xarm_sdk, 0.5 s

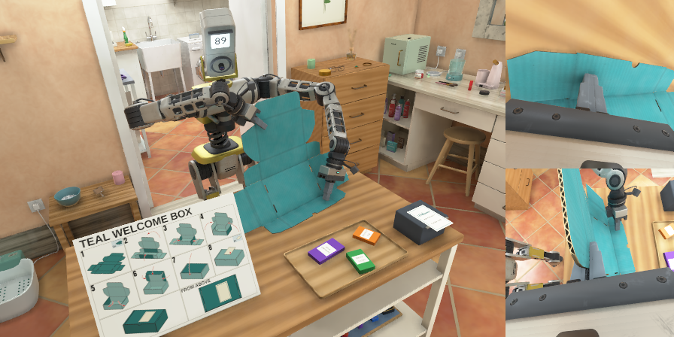R 431 -40 325, 4 71 -70, 99 8 14, 3. L 574 148 16, 16 -41 -90, 7 -90 43, 0. Base. Camera 1406 -639 800, -76 42 -49, 52 85 -6
right.set_servo_cartesian([431.4, -40.4, 324.5, 169.0, -44.3, 102.1])
right.set_gripper_position(20)
left.set_servo_cartesian([573.8, 147.5, 16.4, 154.5, -6.8, 7.5])
left.set_gripper_position(0)
base.move(0.0, 0.0, 0.0)

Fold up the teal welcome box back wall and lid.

right.set_servo_cartesian([438.0, -39.7, 286.8, 183.7, -45.0, 91.9])
right.set_gripper_position(3)
left.set_servo_cartesian([572.9, 147.9, 9.4, 154.9, -6.4, 7.3])
base.move(0.1, 0.0, 0.0)
